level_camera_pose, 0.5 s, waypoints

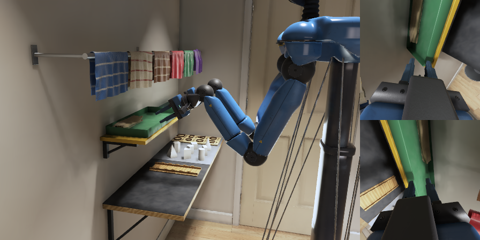R -10 294 1630, -83 51 23, -49 -86 13, 31. L -79 295 1378, -83 50 23, 49 86 -13, 30. Base. Camera 1468, 0 22 98, 100 -2 0
R497573657417551523451414513031 L480574594417550523549586487030 B500500500

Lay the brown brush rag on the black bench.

R499572657417550523451414513031 L482573594416550523548587487030 B497500500
